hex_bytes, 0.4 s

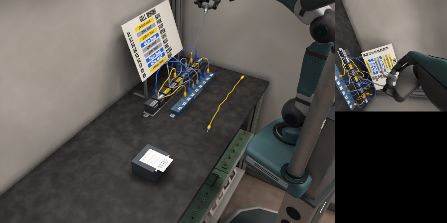R 156 479 1249, 9 90 42, -96 -4 29, 2, tips 18 34 106, 19 56 107, 7 45 63. Base. Camera 1027, 0 63 77, 100 0 0

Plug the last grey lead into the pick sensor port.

7324FE83F91D8518F4FFF800800800800800800800800800800800800
